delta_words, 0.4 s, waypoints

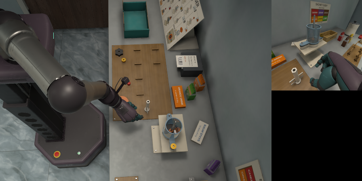R 26 1045 393, 42 87 27, 55 -1 -84, 22, tips 15 21 125, 15 73 126, 7 43 74, -10 40 66, -22 39 60. Base. Camera 1163, 1 90 44, 100 -1 0

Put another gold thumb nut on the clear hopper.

R left 53 down 21 away 148 ccw 9 close 1t501500500i500500500m500500500r500500500l500500500 B500500500
